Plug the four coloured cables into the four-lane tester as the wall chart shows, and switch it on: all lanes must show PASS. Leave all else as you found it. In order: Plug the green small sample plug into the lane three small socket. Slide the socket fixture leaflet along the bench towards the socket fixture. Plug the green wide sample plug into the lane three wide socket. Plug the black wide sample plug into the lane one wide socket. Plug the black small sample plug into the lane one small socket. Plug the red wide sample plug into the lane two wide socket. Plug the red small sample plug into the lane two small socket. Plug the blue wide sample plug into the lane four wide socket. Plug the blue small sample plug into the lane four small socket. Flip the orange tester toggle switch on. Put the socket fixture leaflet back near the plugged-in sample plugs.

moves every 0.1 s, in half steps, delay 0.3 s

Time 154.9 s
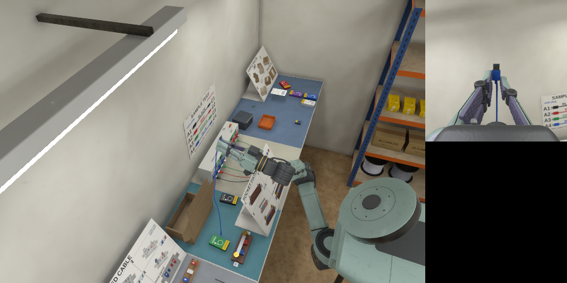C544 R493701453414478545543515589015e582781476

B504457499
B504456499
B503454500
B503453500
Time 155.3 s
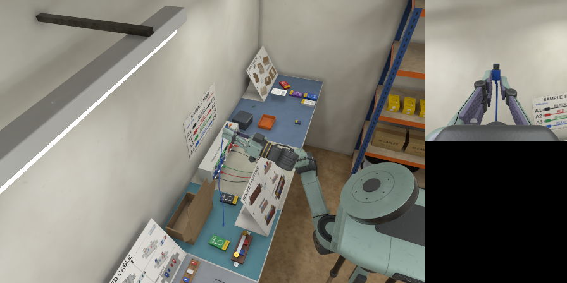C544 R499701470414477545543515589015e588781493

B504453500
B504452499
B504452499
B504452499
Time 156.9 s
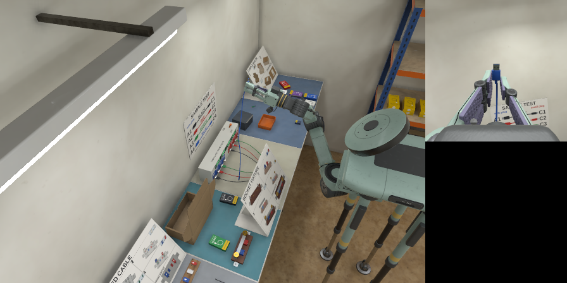C544 R526701544414477546543515589015e615781567

B503462500
B503463500
B503465499
B502467500
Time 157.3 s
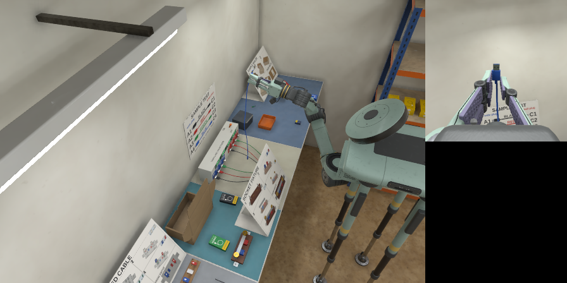C544 R532701561414478546543515589015e621781583

R499498497502500501500 B502469500
B502471500
R500502500 B502474499
B502476499
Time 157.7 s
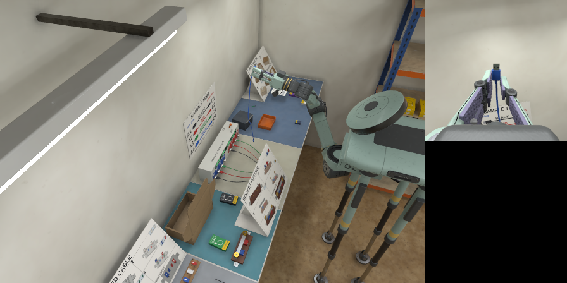C544 R537701575414478546543515589015e626781597

B502478500
B502480500
B502483500
B501485500
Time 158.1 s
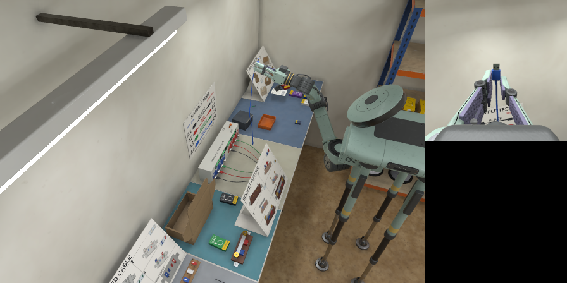C544 R541701586414477546543515589015e631781608

B501488500
B501490500
B501493500
B500495500
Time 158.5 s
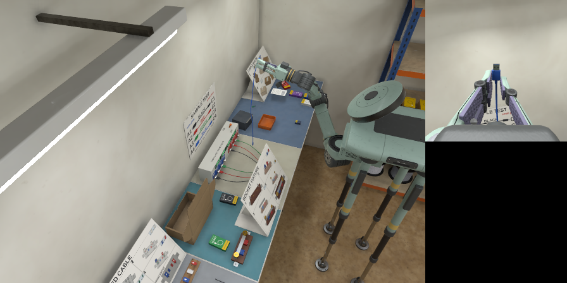C544 R544701593414477546543515589015e633781615

hold
hold
hold
hold
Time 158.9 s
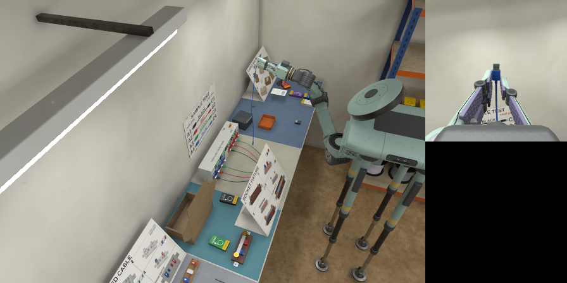C544 R545701596414477546543515589015e634781618

hold
hold
hold
hold
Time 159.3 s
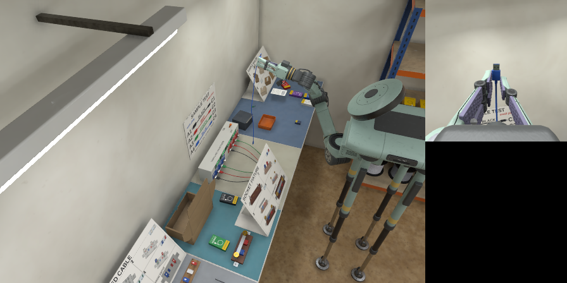C544 R545701596414477546543515589015e634781618

hold
hold
hold
hold
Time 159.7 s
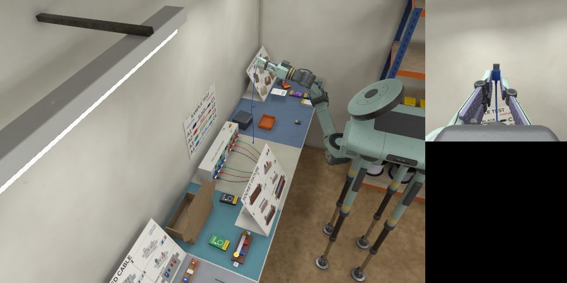C544 R545701596414477546543515589015e634781618

hold
hold
hold
hold
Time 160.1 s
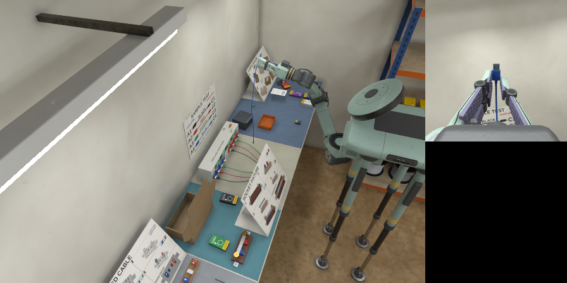C544 R545701596414477546543515589015e634781618

hold
R506502507501502498500
R513504514504506495500
R528506527508512492500
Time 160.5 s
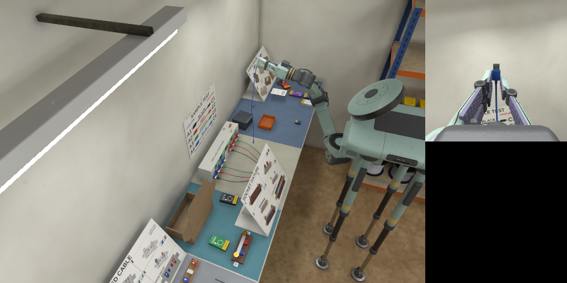C544 R545701596414477546543515589015e634781618

R538506538508516491500
R552510552513522486500e554500506
R562514563517526481500e566500504
R572520572517530477500e575502504
